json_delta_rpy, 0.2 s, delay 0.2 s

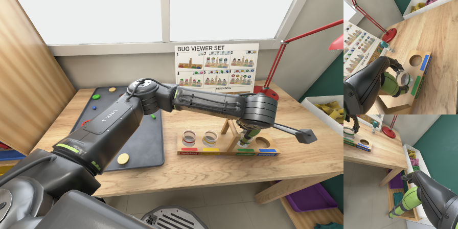R 195 -467 919, 0 0 -100, 99 -14 0, 96, tips 15 -12 123, 21 106 124, 4 106 125, -13 107 122, -28 104 102. L 449 -141 801, 0 -2 -100, -94 33 -1, 43, tips 16 -17 124, 24 -74 125, 6 -74 126, -10 -43 56, -22 -41 51. Base. Head 20 45. Camera 97 25 1192, 67 24 -71, 34 -94 0

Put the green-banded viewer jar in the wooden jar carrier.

{"left": {"position": {"x": -0.3, "y": -0.2, "z": 5.9}, "grip": 0.52, "thumb": {"thumb_x": 0.0, "thumb_y": 6.8, "thumb_z": 0.2}, "index": {"index_x": 0.1, "index_y": -5.2, "index_z": 0.2}, "middle": {"middle_x": 0.0, "middle_y": -5.1, "middle_z": 0.1}}}
